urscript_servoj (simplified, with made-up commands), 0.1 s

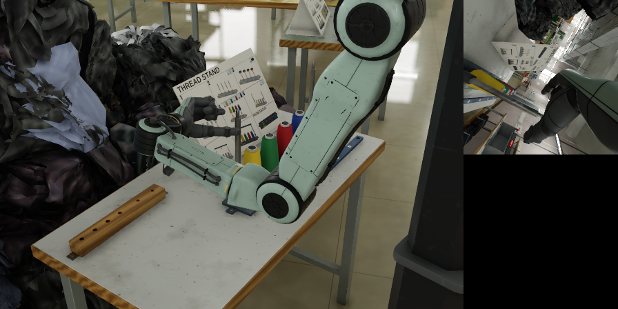R joints -13 15 88 -83 -94 -6, 562 -143 1039, -44 -88 -18, 89 -45 1, 68, tips 20 -5 149, 20 112 151, 8 52 89, -13 48 80. Torso joints 728. Camera -336 761 1695, 60 -62 -51, -72 -69 -1
servoj([-0.2308, 0.2634, 1.5312, -1.4438, -1.6386, -0.0972])
rq_move(104)
set_thumb([0.020, -0.005, 0.149])
set_index([0.020, 0.112, 0.151])
set_middle([0.008, 0.052, 0.089])
set_ring([-0.013, 0.048, 0.080])
set_torso([0.728])

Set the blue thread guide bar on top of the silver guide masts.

servoj([-0.2454, 0.3299, 1.4936, -1.3959, -1.6483, -0.1027])
rq_move(131)
set_thumb([0.020, 0.006, 0.149])
set_index([0.020, 0.106, 0.151])
set_ring([-0.014, 0.048, 0.080])
